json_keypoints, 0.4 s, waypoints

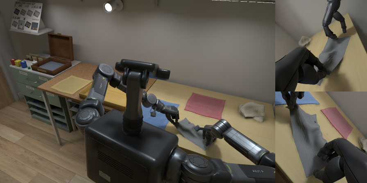R 499 -183 793, 1 0 -100, 90 43 2, 33, tips 14 23 124, 22 72 126, 3 69 125, -13 69 122, -28 72 110. L 521 14 813, 16 -30 -94, -44 83 -34, 0, tips 14 -41 124, 20 -50 125, 7 -45 63, -10 -43 56, -22 -42 51. Base. Camera -337 -272 1602, 71 46 -54, 54 -84 -1
{"right": {"points": [497.5, -183.8, 912.9, 475.3, -194.6, 792.5, 523.1, -171.9, 793.3], "thumb": [14.0, 22.7, 124.0], "index": [22.2, 71.8, 126.2], "middle": [3.0, 69.5, 125.4], "ring": [-12.8, 69.0, 122.2], "little": [-28.1, 72.0, 109.9]}, "left": {"points": [501.9, 50.1, 925.5, 516.3, 22.1, 809.3, 525.1, 5.5, 816.1], "thumb": [14.0, -41.5, 124.4], "index": [19.6, -49.8, 125.3], "middle": [6.7, -44.6, 62.8], "ring": [-10.4, -42.6, 55.9], "little": [-21.8, -41.8, 51.0]}, "base": [0.0, 0.0, 0.000]}

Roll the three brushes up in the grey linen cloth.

{"right": {"points": [494.1, -177.4, 901.3, 470.3, -188.8, 780.3, 525.8, -163.3, 782.4], "thumb": [14.9, 18.6, 123.9], "index": [21.2, 75.3, 125.7], "middle": [3.7, 74.0, 125.3], "ring": [-12.1, 74.6, 121.5], "little": [-27.6, 76.2, 109.2]}, "left": {"points": [501.7, 50.2, 925.4, 516.1, 22.2, 809.2, 524.9, 5.5, 816.1], "thumb": [16.4, -59.8, 117.2], "index": [19.5, -33.1, 117.8], "middle": [6.7, -44.6, 62.7], "ring": [-10.6, -42.9, 55.7], "little": [-21.4, -41.7, 51.0]}}
